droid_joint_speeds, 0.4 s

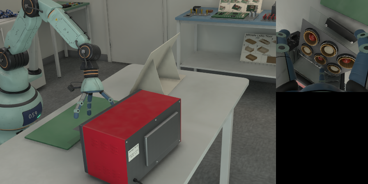R joints 12 26 89 -24 40 -73, 560 -201 885, 21 -35 -91, 25 92 -30, 142, tips 0 -93 140, 81 47 139, -82 47 139. Torso joints 162. Base. Camera 1295 -1247 1520, -42 82 -40, 90 43 -5

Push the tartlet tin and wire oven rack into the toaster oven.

[0.11, -0.29, 0.32, 0.61, 0.24, -0.05, 0.00, 0.000, -0.003, -0.004, 0.003, 0.000, 0.000, 0.003, -0.002, 0.004, 0.000, 0.000, 0.000, 0.000]
